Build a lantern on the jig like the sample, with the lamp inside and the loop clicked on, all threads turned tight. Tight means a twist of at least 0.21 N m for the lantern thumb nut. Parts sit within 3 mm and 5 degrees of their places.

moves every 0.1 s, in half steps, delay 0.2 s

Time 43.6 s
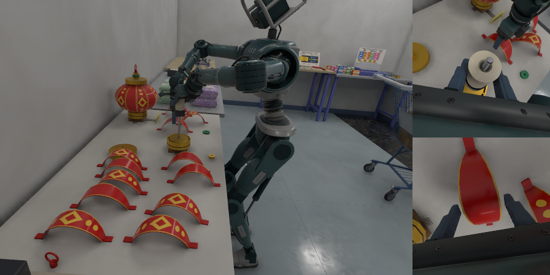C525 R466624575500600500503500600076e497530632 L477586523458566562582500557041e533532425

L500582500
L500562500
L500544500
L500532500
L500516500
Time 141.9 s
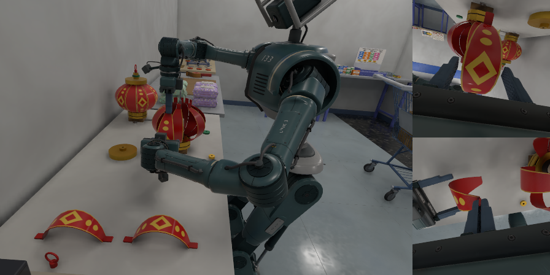C525 R473572460499600499502501600002e493523534 L473595446500526597400499501076e535566352

R525494536500484500500 L503492448493502508500
R536492535502476499500 L504498450487504519500
R557492544502460499500 L508506452480506530500
R573494556500448500500 L508512452472510536500
R575502559500444500500 L511518446464514546500e522458474
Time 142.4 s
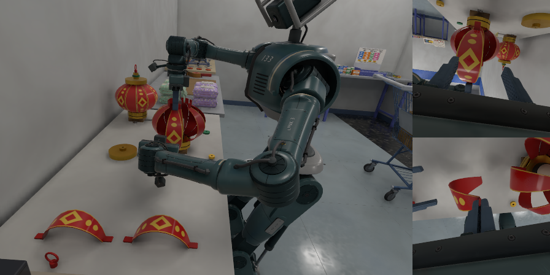C525 R481571469499600499482500598002e494523544 L474594434499534594401487503076e540561347

R564510553502446499500 L513520438458518551500e525452472
R551516542501452497500 L510520437459520549500
R542518538501456497500 L508518445464520541500
R539524549502448499500 L507514455469518534500
R540530558500436500500 L509512458471518530500
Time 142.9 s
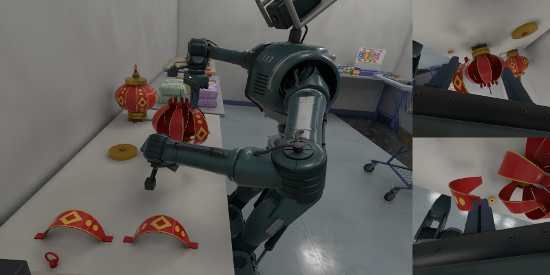C525 R497573482500600499440501580002e499526558 L477599419492562578416454529076e546551341

R532528553500442500500e530514557 L510514448463524532500
R521520546500452500500 L510516437456530536500
R512510550502452499500 L511516434454532537500
R510504568502446499500 L513516438458532531500
R508488583500446500500 L511512450463528523500
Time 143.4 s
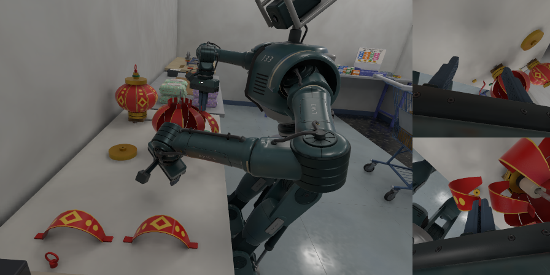C525 R504579496500600499409500542002e506530572 L479602405485582556443447563076e552544338

R507476586500454500500 L508510457467526519500
R503472570500468500500 L508512449462530519500
R496478550502478499500 L510514437454536521500
R472488536502484499500 L513514433451540519500
R448494529500488500500 L512514436452542516500
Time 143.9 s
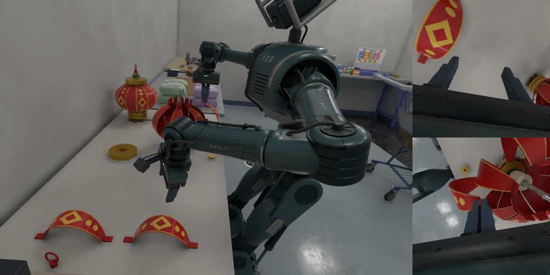C525 R504574516500600499400500506002e522529588 L482606389479594526479470593076e557540336

R440502520500494500500 L509512447460534511500
R445508508 L505512460470524508500
R468508500 L500524472480516505500
L495534482486512503500
L495526491
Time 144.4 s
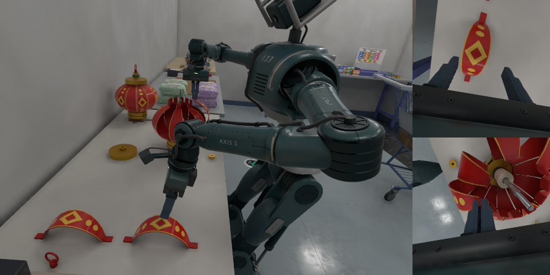C525 R492575519500600499400500502002e522530588 L484610378475597504504496600076e559538336

R500500500
hold
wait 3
R492500502499500498500 L495516503499500498500
R486504503e500492500 L490532503
R487508501e497498499 L488542502
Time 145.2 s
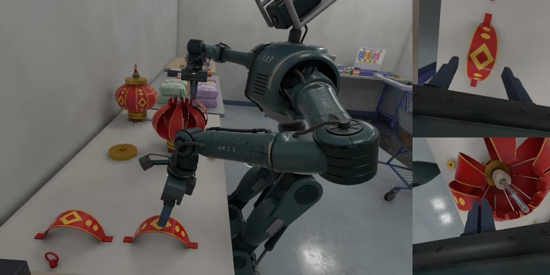C525 R492575519500600499400500502002e522530588 L483613377474597502506499600076e558540336

R493510499e498504501 L487542501
R497516499e499510503 L489538501
R498524501e502506503 L492534502
R500528500e504510503 L496520500
R503526501
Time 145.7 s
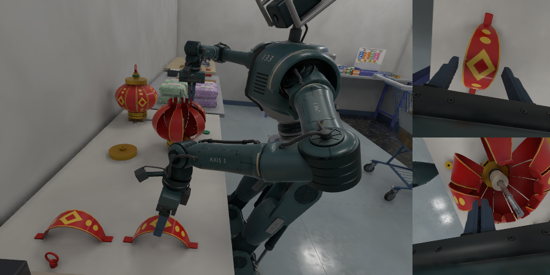C525 R490578519500600499400500502002e521531588 L480623378475597502506500600076e554546338

R503516501
R500506500
R500500500499500498500
hold
R500500500500500500512 L500500500500500500482
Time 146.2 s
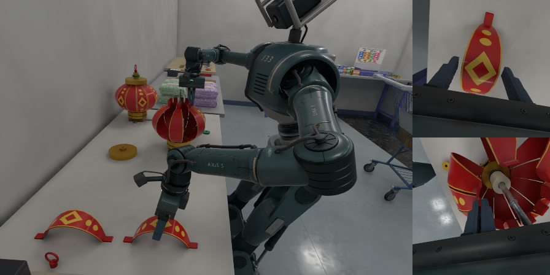C525 R490582519500600499400500502002e522533588 L480625378475597502506500600076e553546338

hold
hold
hold
hold
hold
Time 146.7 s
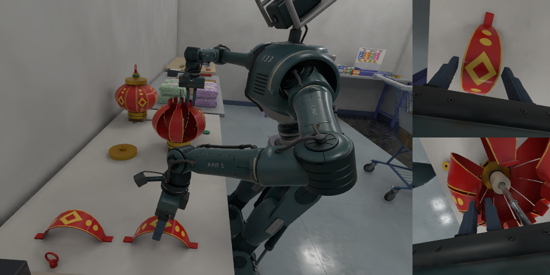C525 R490582519500600499400500502014e522533588 L480625378475597502506500600072e553546338

hold
hold
R500494500 L500496500
R500474500 L500476500500500500496
R499454498500502500500 L499452503503498501500
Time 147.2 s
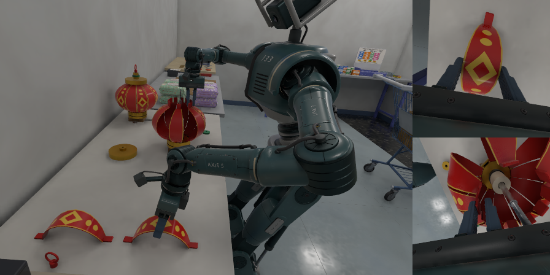C525 R490582519500600499400500502014e522532588 L480625378475597502506500600061e553546338

R497450486500510500500 L498442513509492500500
R492458470500522500500 L499448526516486496500
R485472449500538500500 L496464537526478492500
R478480432500552500500 L494480547532474491500
R477484423500558500500 L494486563543466487500
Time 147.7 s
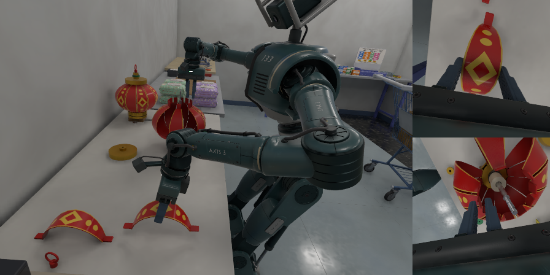C525 R488571513500600499402500518014e516528583 L479613382477597510496489599061e554543337

R477484423500558500508e448480435 L493484577552458482500
R480486428500554500500e456478438 L493484577550458479500
R482486435500550500500 L494484567544464480500
R478484428500556500500 L496486558538470481500
R474482418500564500500 L494486551533474481500e485508506
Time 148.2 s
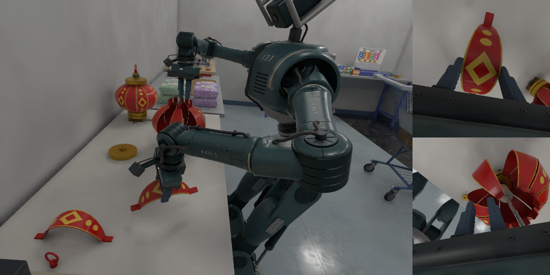C525 R483568494500600499422501563022e503524567 L478609400483589541460455580061e551546339

R478486425500558500500 L494486559538472474500
R483488436500548500500 L494480575547466465500
R480484431500552500500 L495478576546468460500
R474482418501562502500 L493480568541472463500
R476484421499558503500 L494484554533478470500
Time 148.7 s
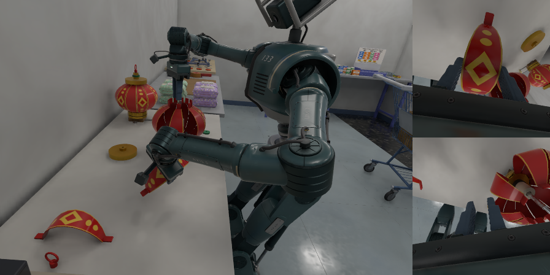C525 R477563475501600500462501593022e496519548 L476604417489573568428447545061e546551342

R484490438498548501500 L496486546530484472500
R487506461498534501500 L497482557532484463500
R492520474500520500500 L495478569540480452500
R495520487500510500500 L492474576543480446500
L491474574543482446500
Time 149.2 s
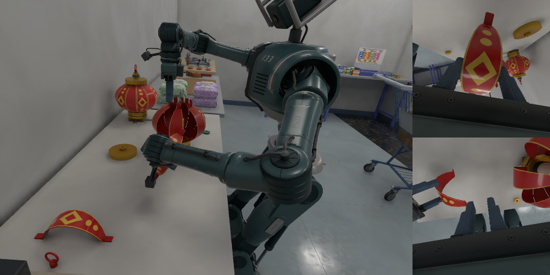C525 R473563461500600500500500600022e493517533 L475600433496551586407466516061e540559347

L494478563536488454500
L496484546527492466500e485524522
L498492522514496483500
hold
L500500500500500500500
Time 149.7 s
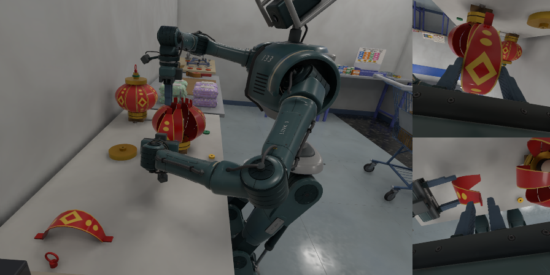C525 R473564460500600499502501600022e493518533 L473595447500525597400499501061e535567353

hold
R500504500
R502520499
R504536500501500502500
R503540501
R500530500500500500478
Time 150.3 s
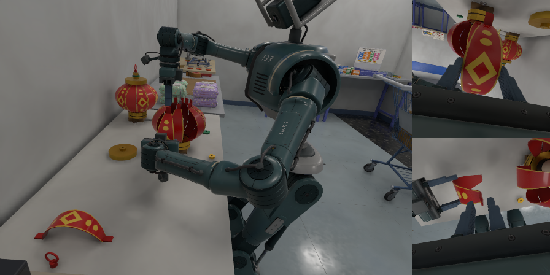C525 R473567460500600499501501600022e493520533 L473595447500525597400499501061e535567353

R500518500
hold
hold
L500500500500500500515
hold
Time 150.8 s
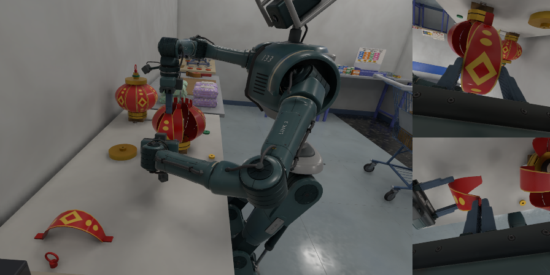C525 R473572460500600500501500600003e493522533 L473595447500525597400499501061e535567353

hold
hold
R499500503 L500500496
R499500519500504500500 L501494477
R496500537500508500500 L498490455498500501500
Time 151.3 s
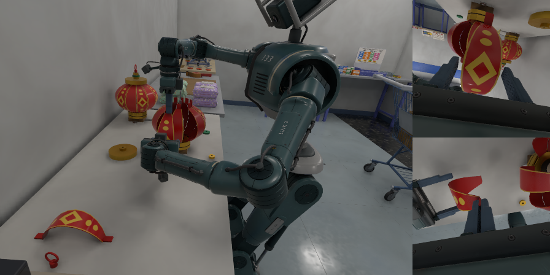C525 R473572460500600500501500600002e493522533 L473595446500525597400499501076e535567353

R491498549500514500500 L491492448493502508500
R487500553500520500500 L481498451487504519500
R485500554500524500500 L472506454479506528500
R484500553500526500500 L465514453471508535500
R482500558500528500500 L455518445464512546500
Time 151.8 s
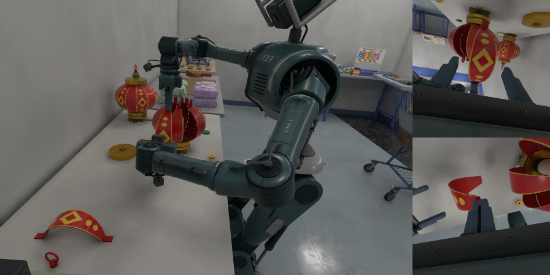C525 R471572471499600500513501599002e494522544 L470594435500532595401490503076e537563350

R481500564500530500500 L446522436458518551500
R481500561500528500500 L447520438458518547500
R485500554500526500500 L457516448463518539500
R488500548502524499500 L464512456469516531500
R491502549502522499500 L466512460472516527500
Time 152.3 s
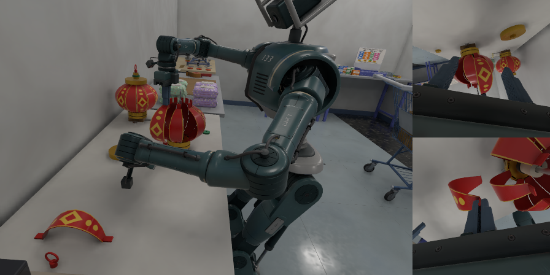C525 R466572487499600499540501592002e498522556 L457599419492562578415455528076e532558350

R503506558500516500500 L458514450465522531500
R518510568500512500500 L451518438454530537500e473476509
R527510565e537498562 L448516435452532536500
R528510551e532498549 L452514440458530531500
R518506529 L461512451464526522500
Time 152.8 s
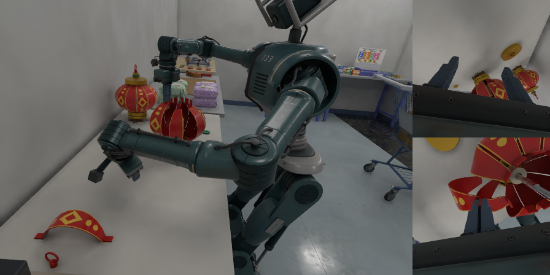C525 R467574501499600500552500585002e505523569 L447602407486581558438448558076e526553353

L467510457469522518500
L461510451462528519500
L453514437454536521500
L448512433449540520500
L449512434450538517500
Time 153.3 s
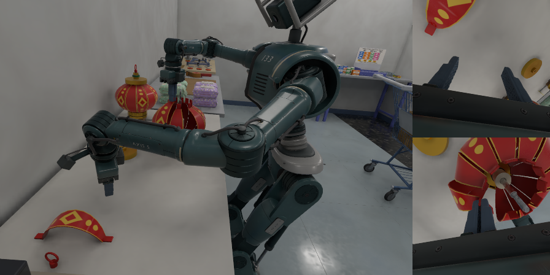C525 R470575506500600500552500586002e507523572 L436605393480593532467463587076e519551357

L459510447458532512500
L469512462470524508500
L475524473480516505500
L479534482486510503500
L486528492492506502500
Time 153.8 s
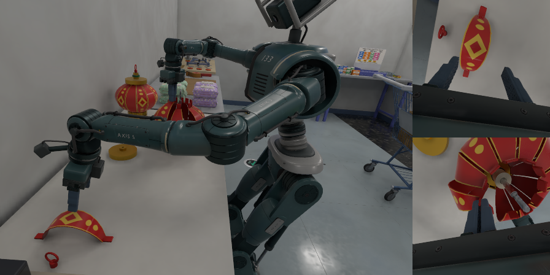C525 R470575506500600500552500586002e507523572 L426608379475597503497496600076e513549363

hold
hold
hold
R505502509 L496516500500498500500
R511506515498502501500 L491532500
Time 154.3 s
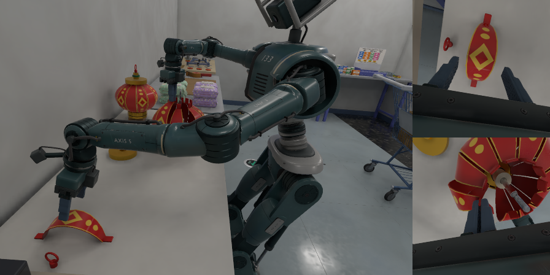C525 R470575506500600500552500586002e507523572 L423613377474596499501501600076e511550365

R510510513 L488542502
R504512507 L488540502
R501516502 L491538500
R500522500 L490532499
R502526499 L495520498
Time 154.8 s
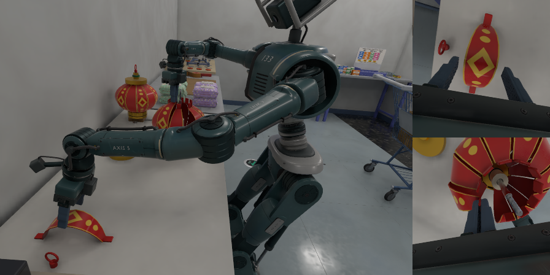C525 R472577509499600499553501585002e509525575 L421621377474597499501501600076e509554371

R500528500 L498508501
hold
R500506500
hold
hold
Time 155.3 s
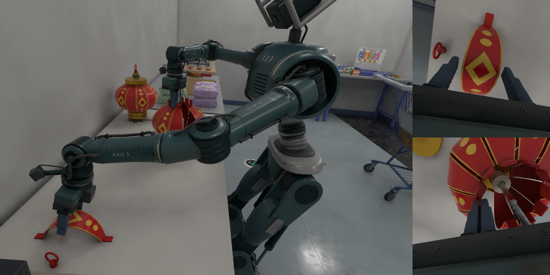C525 R472583509499600499553501585002e509527575 L420625377474596499501501600076e508555372

R500500500500500500512 L500500500500500500482
hold
hold
hold
hold
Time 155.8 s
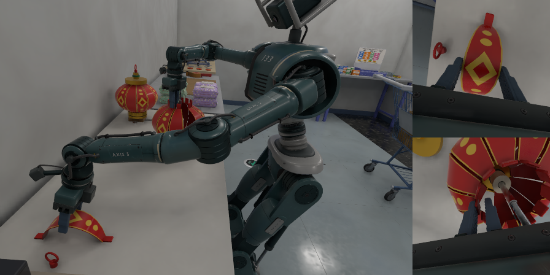C525 R472583509499600499553501585014e509527575 L420625377474596499501501600061e508555372

hold
R500486500 L500486500500500500495
R500462500 L500462500
R501448493500496500500 L504444507506496499500e508472477
R502452478500492500500 L515442519514488497500
R500462459500486500500 L526456534522482494500
R500472438500482500500 L531474542528478493500
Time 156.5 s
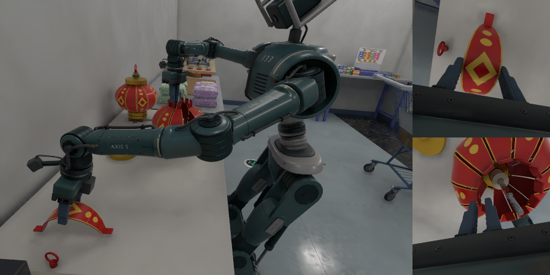C525 R472574507499600499550501586014e508523574 L421615379474597503497497600061e509551368

R500480431500478500500 L542486554538470490500
R502484435500480500500 L554486571548462484500
R500482436500480500508 L560484579553460480500
R501480428500478500500 L556482574548464480500
R502480426500476500500 L546486561541470479500e527508478
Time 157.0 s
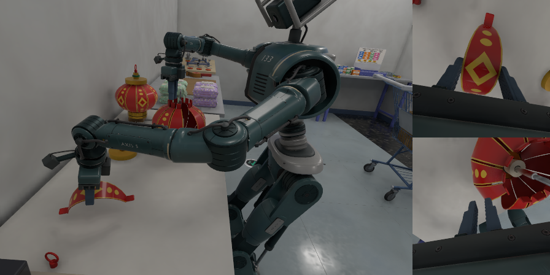C525 R472568489500600500532501595022e501520561 L434610397481592534463461585061e517554360

R500482431500478500500 L538488552535474480500
R500484436500480500500 L539486554536474478500
R500484431500478500500 L551482570543470471500
R502482430500478500500 L559480577547468465500
R500482436498480501500 L557480573546470463500
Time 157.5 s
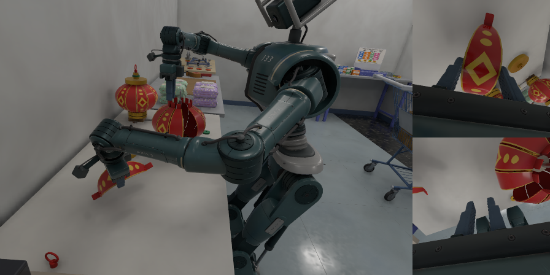C525 R473564472500600500514500599022e495517544 L445606411486581557437448558061e524557355

R501494449498484501500 L549482562539476467500
R501514465500488500500 L536484548530484472500
R501522481 L539484549531486469500
R499514494 L548482560536482459500
R500504500498500501500 L559478572543480450500
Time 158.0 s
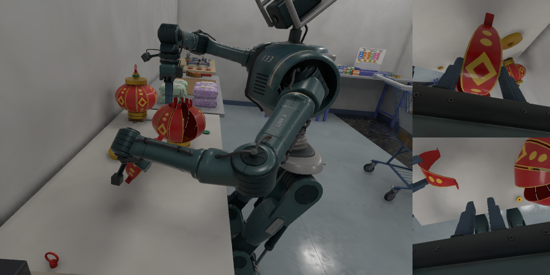C525 R473564460500600500501500600022e493517533 L457601427493560579413457525061e530562353

R500500500 L563474579547482444500e523526501
L558474571542486449500
L545480555530490460500
L529488534520494475500
hold
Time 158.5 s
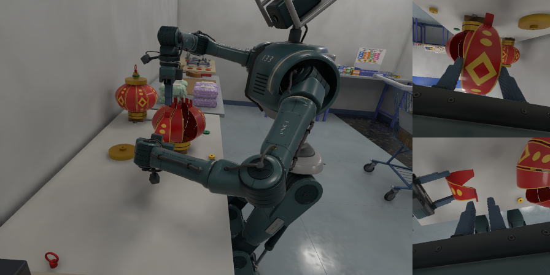C525 R473564460500600499501501600022e493518533 L472596445500530595400494502061e535568353

hold
L500500500
hold
R500510500 L500500500
R502530499
R502540499
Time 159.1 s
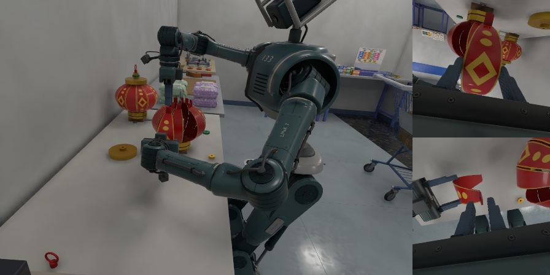C525 R473564460500600499501501600022e493518533 L473595447500526597400499500061e536569354

R500536500
R500524500500498500478
hold
hold
hold
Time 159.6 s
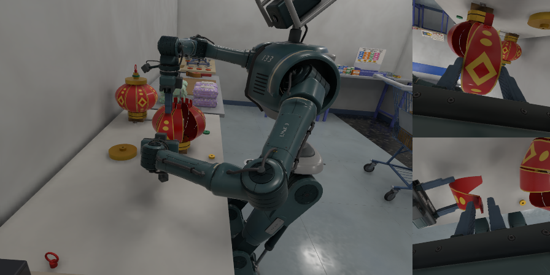C525 R473572460500600499501501600017e493522533 L473595446500526597400499501061e536569354

hold
hold
L500500500500500500515
hold
hold
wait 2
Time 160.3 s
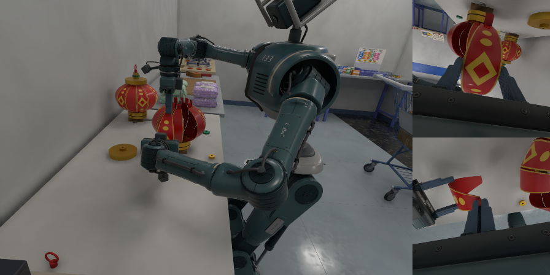C525 R473572460500600499501501600002e493522533 L473595446500526597400499500061e536569354

hold
hold
hold
R501500511 L500496488
R505500529500496500500 L500490468
R514500545500490500500 L497484463496502505500
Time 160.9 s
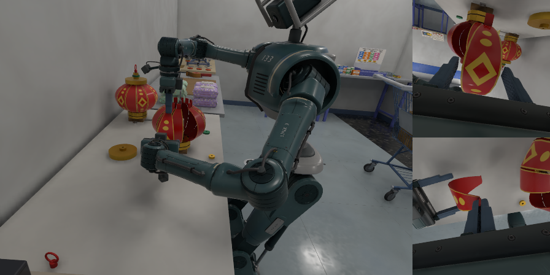C525 R473572460500600499501501600002e493522534 L473595446500526597400499501076e536569353

R524500551500482500500 L494478478492502514500
R529500552500478500500 L493472504484504525500
R528500551502476499500 L491470525477506533500
R530500554502476499500 L490466540468510541500
R533500559500472500500 L492464546459510549500
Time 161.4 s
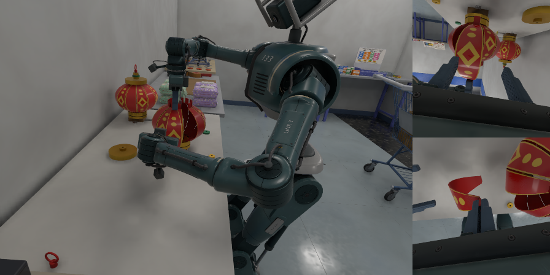C525 R479572473499600500485500599002e495522547 L472589443498536593402483504076e536564351

R536500560500472500500 L496468541453510547500
R533500555500474500500e525496557 L501480530457508538500
R530500550501478497500 L505490513459508530500
R526500547501478497500 L511494503456508525500
R516502553500480500500 L510488494452508525500e466458512
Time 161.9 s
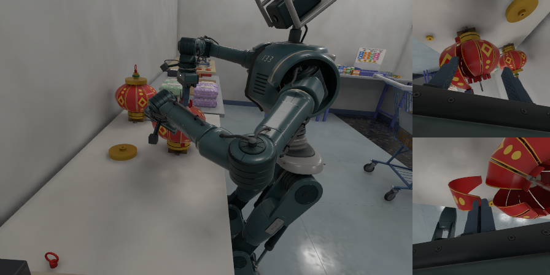C525 R487572488500600499463500593002e501522562 L471582452487566574415455526076e526554353

R500508564500486500500 L510484481451508523500e467454514
R485512571500492500500 L509482472453510519500
R476512564 L506482469462508514500
R477508545 L508472461461514513500
R488504520 L511456446455522514500
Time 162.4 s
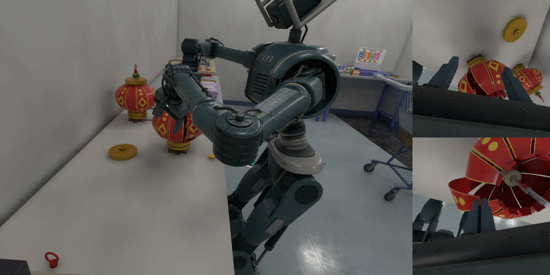C525 R486575505500600499452501588002e510525576 L474578446477588542427456553076e518544356

L513436429447530516500
L515420416443536516500
L513420421448536513500
L510436437459530509500
L506460462475518505500
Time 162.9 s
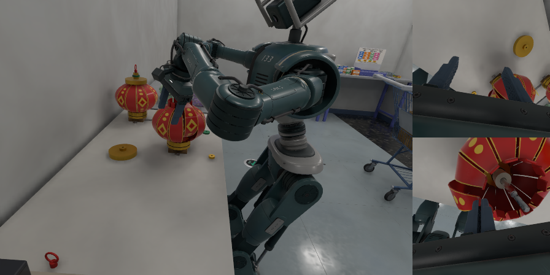C525 R485575507500600500452500588002e511525578 L477560427471595506452480586076e517530356

L502482483489508501500
hold
L500500500
hold
R497502504
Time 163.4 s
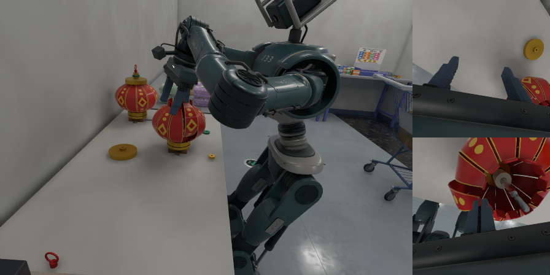C525 R485575506500600500452500588002e511525578 L477556424470595501458486590076e517527355

R493506513499498498500
R493508516
R497510511
R499514503
R500520500
R500526500
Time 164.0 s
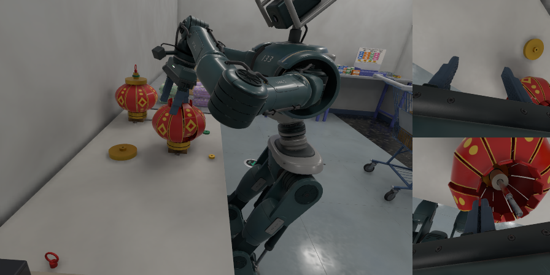C525 R484577509500600499452501588002e512527579 L477556424470595501458486589076e517527355

R500528500
R500522500500500500500
hold
hold
hold
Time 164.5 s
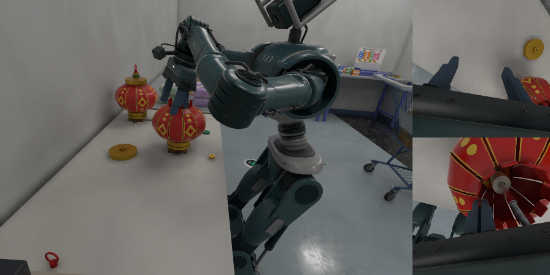C525 R484583509500600500452501588002e512529579 L477556424470595501458486589076e517527355

R500502500500500500512
hold
hold
hold
R500486500
R500466500
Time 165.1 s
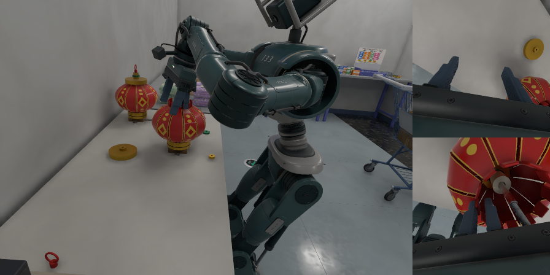C525 R484583509500600500452501588014e512529579 L477556424470595501458486589076e517527355

R500448500
R500440500
R500438500
R500442500
R499446498
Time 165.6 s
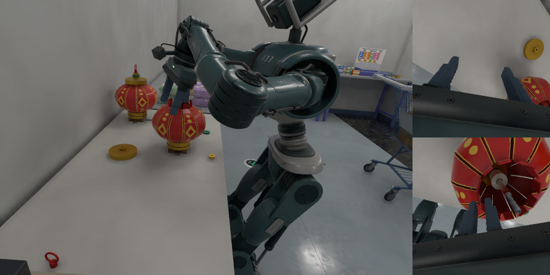C525 R484570509500600499452501588014e512524579 L477556424470595501458486589076e517527355

R500452500
R500456500e500476496
R500466500e503474496
R500476500e501484497
hold
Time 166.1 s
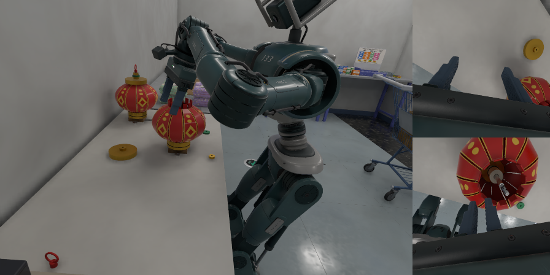C525 R484559509500600499452501588014e512518578 L477556424470595501458486589076e517527355

R500498500
hold
hold
B500497500
B501491500
B501483499
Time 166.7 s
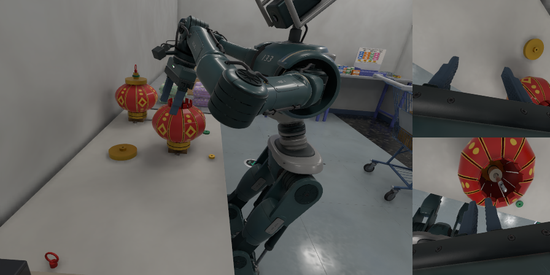C525 R484557509500600500452501588014e512517578 L477556424470595501458486589076e517527356

B502476498
B502472498
B502473499
B502478499
B501487500
